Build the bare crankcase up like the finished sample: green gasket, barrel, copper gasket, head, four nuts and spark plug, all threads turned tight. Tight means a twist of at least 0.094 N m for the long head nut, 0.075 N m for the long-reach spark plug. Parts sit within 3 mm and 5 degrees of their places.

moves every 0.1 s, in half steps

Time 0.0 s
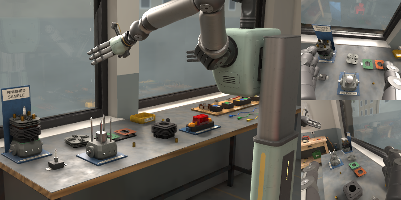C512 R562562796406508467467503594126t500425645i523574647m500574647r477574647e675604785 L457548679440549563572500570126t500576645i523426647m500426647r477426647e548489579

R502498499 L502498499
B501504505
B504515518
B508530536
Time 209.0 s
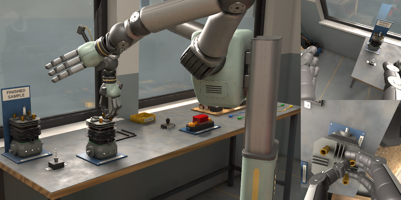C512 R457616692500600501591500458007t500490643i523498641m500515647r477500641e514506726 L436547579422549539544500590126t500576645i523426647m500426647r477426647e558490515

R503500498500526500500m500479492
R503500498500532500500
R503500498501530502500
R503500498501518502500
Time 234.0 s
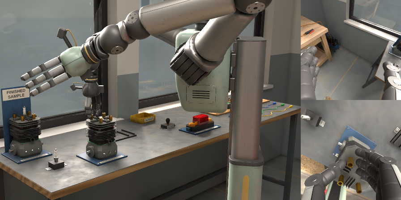C512 R436615692500600500505500600019t500481645i523517646m500518647r477517646e494511729 L430548530416549522525500597126t500576645i523426647m500426647r477426647e562490491

R503498498500388500500t500505500i500496500m500494500r500495500
R503498498500406500500i500496500
R502498499501450502500t500505500i500495500m500494500r500495500
Rt500499500i500495500r500496500
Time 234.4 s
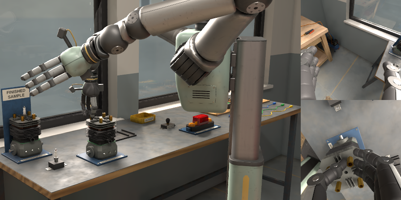C512 R437615691499600500453500588011t500484645i523513646m500512647r477512646e494508727 L430547530416549522525500597126t500576645i523426647m500426647r477426647e562490491

R502500499500498500500t500503499i500500499m500498499r500499500
Rt500507497i500499499m500497498r500499499
Rt500511496i500499499m500496498r500498499
R503500498500518500500t500510496
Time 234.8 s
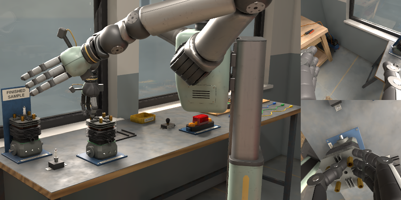C512 R437615691500600499454500589009t500485645i523511646m500512647r477510646e494508727 L430547530416549522525500597126t500576645i523426647m500426647r477426647e562490491

R503500498500560500500i500498499m500495498r500498499
R502498499500594500500r500498499
R502500499500608500500m500494498
R503500498500610500500i500499500e494524505
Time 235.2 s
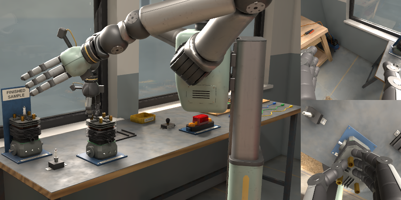C512 R437615691500600500521500598009t500486644i523510645m500512647r477508645e494512729 L430547530416549522525500597126t500576645i523426647m500426647r477426647e562490491

R503498498500614500500t500508497
R503498498500610500500
R503500498500610500500
R503500498498610501500m500493497e495522504
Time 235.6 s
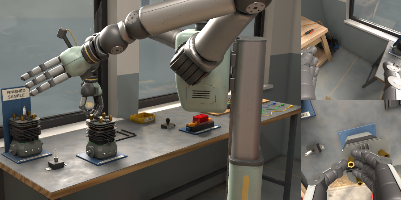C512 R437615691500600500586500551009t500486644i523509645m500513647r477508645e494517731 L430548530416549522525500597126t500576645i523426647m500426647r477426647e562490491

R505498496498610501500
R503498495500608500500e495506497
R502500496500608500500e494500492
R503498495500610500500e495506497
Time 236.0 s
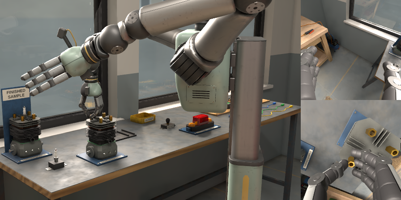C512 R437615691500600500596500471009t500487644i523509645m500513647r477508645e494518731 L430548530416549522525500597126t500576645i523426647m500426647r477426647e562490491

R503498495498612501500e496500495
R502500496498608501500
R501498494498610501500e496508498
R501498494499610498500e493502495
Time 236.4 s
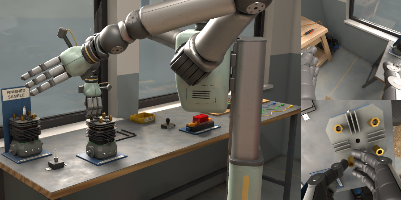C512 R437615691499600500544500410009t500486644i523509645m500513647r477508645e494518732 L430547530416549522525500597126t500576645i523426647m500426647r477426647e562490492

R501498494499610498500
R501500494500612500500e495504497
R501498494498612501500e496500495
R499498496498612501500
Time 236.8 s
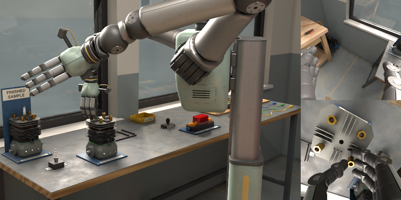C512 R437615691500600500464500407009t500486644i523509645m500513647r477508645e494518731 L430548530416549522525500597126t500576645i523426647m500426647r477426647e562490491

R499500496500612500500e496500495
R499498496500610500500
R499498496500608500500e497508500
R499500498498612501500t500504499m500495499e497508500
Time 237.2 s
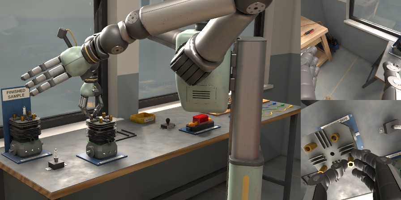C512 R437615691500600500407500463009t500486644i523509645m500512646r477508645e493518731 L430547530416549522525500597126t500576645i523426647m500426647r477426647e562490491

R499498498500612503500t500501500m500499500
R499498498501576502500t500500499i500501500m500501500r500501500
R500500497500492500500t500500499
R500500497500420500500t500500499i500502500m500502499r500502500e495488491
